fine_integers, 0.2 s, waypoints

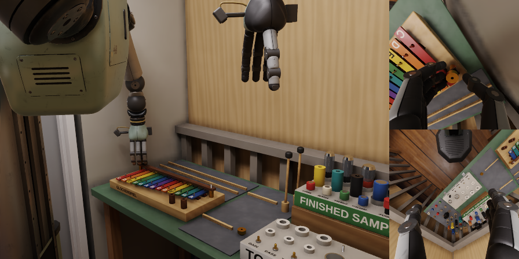R 410 -33 466, 0 0 -100, 0 100 0, 126, tips 0 -75 145, 23 74 147, 0 74 147, -23 74 147. L 75 671 82, 1 0 -100, 0 100 0, 34, tips 0 26 145, 23 -24 146, 0 -26 146, -23 -23 147. Base. Camera 251 -706 531, 3 97 -24, 100 -4 -3
40975,-3267,46611,-12,-31388,12,12610,0,-7530,14509,2303,7363,14674,0,7363,14674,-2303,7363,14674,7452,67131,8174,-51,31351,56,3445,0,2593,14479,2303,-2387,14643,0,-2622,14649,-2303,-2292,14671,0,0,0

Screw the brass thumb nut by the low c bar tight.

40944,-3267,46620,-10,-31394,-4,12610,0,-7528,14510,2303,7360,14675,0,7360,14675,-2303,7360,14675,7569,66942,8168,-137,31394,30,3031,0,2493,14479,2303,-2387,14743,0,-2422,14649,-2303,-2392,14671,6,-5,-5
